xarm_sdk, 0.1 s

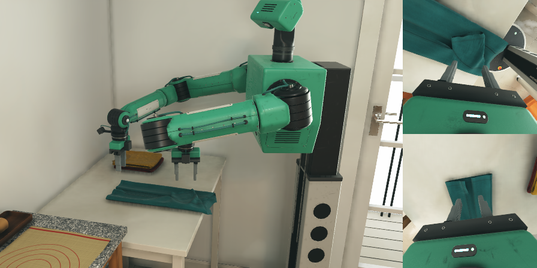R 651 -181 904, 0 0 -100, -25 -97 0, 40. L 380 -98 892, -2 1 -100, -100 1 2, 61. Base. Camera 406 1394 1586, -5 -95 -32, -100 5 3
right.set_servo_cartesian([651.1, -181.3, 904.0, 179.9, 0.0, -14.6])
right.set_gripper_position(311)
left.set_servo_cartesian([380.0, -98.2, 892.5, 178.7, 0.3, -90.8])
left.set_gripper_position(472)
base.move(0.0, 0.0, 0.0)

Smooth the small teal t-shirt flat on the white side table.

right.set_servo_cartesian([651.1, -181.1, 904.1, 179.9, 0.0, -14.6])
left.set_servo_cartesian([388.9, -71.1, 904.7, 179.1, 0.6, -97.8])
base.move(0.0, 0.1, 0.0)
